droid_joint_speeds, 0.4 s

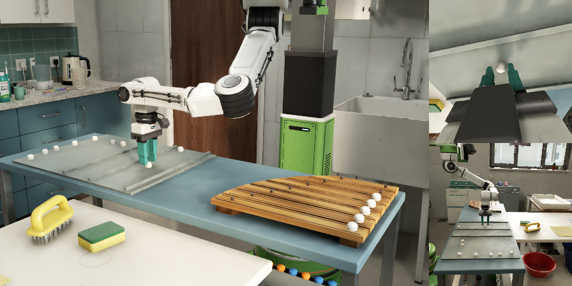R joints -20 62 98 106 -61 -91 2, 627 -254 35, 0 0 -100, -100 1 0, 33. Torso joints 502. Base. Camera 1677 675 470, -81 -52 -27, -54 84 0

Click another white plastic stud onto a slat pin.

[0.00, -0.04, 0.04, -0.04, 0.04, 0.04, 0.02, 1.00, 0.000, 0.000, 0.000, 0.000]
